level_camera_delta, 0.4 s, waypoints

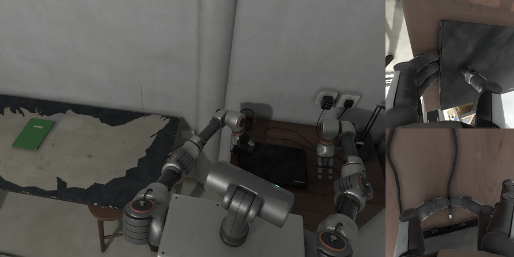R 643 1207 778, 13 96 -24, -21 -21 -95, 0, tips 0 -11 128, 23 94 136, 0 6 131, -23 94 136. L 260 1196 859, 28 96 -5, 94 -29 -18, 40, tips 0 30 145, 23 -28 146, 0 -28 146, -23 -28 146. Base. Camera 1225, 0 76 64, 100 0 0

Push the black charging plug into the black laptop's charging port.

R486512512500500499500t500509495i500499500m500486491r500499500 L500512499500500502501t500501501i500500500m500500500r500499500 B500499500
